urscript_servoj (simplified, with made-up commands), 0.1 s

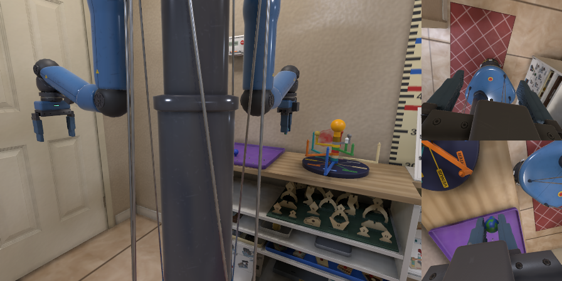R joints 44 -8 122 0 -112 93, 304 -435 175, 2 -1 -100, -69 72 -2, 23. L joints 53 -6 119 1 -112 -3, 279 450 186, 2 2 -100, 76 -65 0, 94. Torso joints 768. Base. Camera -613 29 339, 97 -15 -21, -15 -99 -1
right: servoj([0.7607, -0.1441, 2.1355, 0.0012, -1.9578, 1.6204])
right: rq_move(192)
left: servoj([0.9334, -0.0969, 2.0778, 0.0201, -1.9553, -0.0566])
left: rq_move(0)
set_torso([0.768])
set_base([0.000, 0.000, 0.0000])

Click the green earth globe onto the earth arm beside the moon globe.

right: servoj([0.9644, -0.0882, 2.0924, -0.0033, -1.9593, 1.5188])
right: rq_move(254)
left: servoj([0.9327, -0.0972, 2.0787, 0.0194, -1.9556, -0.0560])
set_base([0.000, 0.000, 0.0001])
